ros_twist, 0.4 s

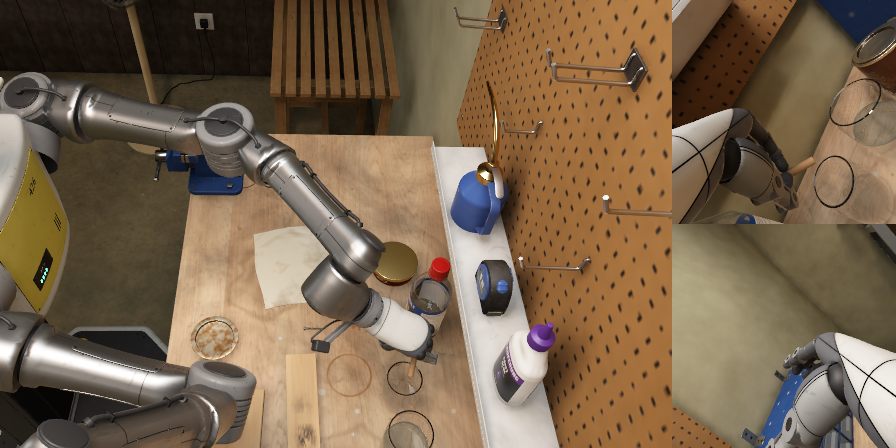R 532 -605 469, 99 8 -8, 8 -100 3, 104, tips 9 -10 133, 25 112 135, 7 113 135, -11 113 131. L 793 -191 146, 34 17 -93, -85 49 -22, 0, tips 18 -43 122, 19 -62 124, 7 -49 68, -12 -47 60. Camera 587 -637 1122, 6 60 -80, 100 -3 5

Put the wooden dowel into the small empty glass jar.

right_twist: {linear: {x: 0.000, y: 0.000, z: 0.000}, angular: {x: 0.00, y: 0.00, z: 0.00}}
right_gripper: {position: 0.104}
right_thumb: {thumb_x: 0.000, thumb_y: 0.000, thumb_z: 0.000}
right_index: {index_x: 0.000, index_y: 0.000, index_z: 0.000}
right_middle: {middle_x: 0.000, middle_y: 0.000, middle_z: 0.000}
right_ring: {ring_x: 0.000, ring_y: 0.000, ring_z: 0.000}
left_twist: {linear: {x: -0.006, y: -0.009, z: -0.021}, angular: {x: -0.01, y: -0.01, z: 0.01}}
left_gripper: {position: 0.000}
left_thumb: {thumb_x: -0.001, thumb_y: 0.021, thumb_z: 0.011}
left_index: {index_x: -0.005, index_y: -0.022, index_z: 0.013}
left_middle: {middle_x: 0.000, middle_y: 0.000, middle_z: 0.000}
left_ring: {ring_x: 0.000, ring_y: 0.000, ring_z: 0.000}
